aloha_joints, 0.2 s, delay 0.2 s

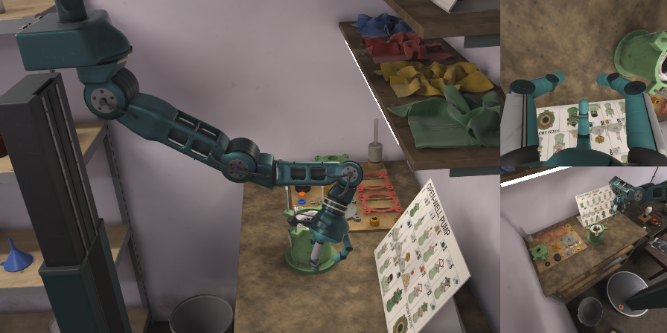R joints 6 51 37 -28 -112 -71, 561 -70 178, -11 18 -98, 55 83 9, 55, tips 0 -42 153, 28 16 153, -28 16 153. Torso joints 845. Base. Camera 467 -1160 1041, -6 88 -47, 100 2 -8
[0.097, 0.894, 0.648, -0.489, -1.960, -1.247, 0.37, 0.000, -0.042, 0.153, 0.028, 0.016, 0.153, -0.028, 0.016, 0.153, 0.845, 0.000, 0.000, 0.000]

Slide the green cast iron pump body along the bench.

[0.024, 0.894, 0.759, -0.468, -1.944, -1.497, 0.07, 0.000, -0.017, 0.146, 0.003, 0.002, 0.142, -0.004, 0.002, 0.142, 0.845, 0.000, 0.000, 0.000]
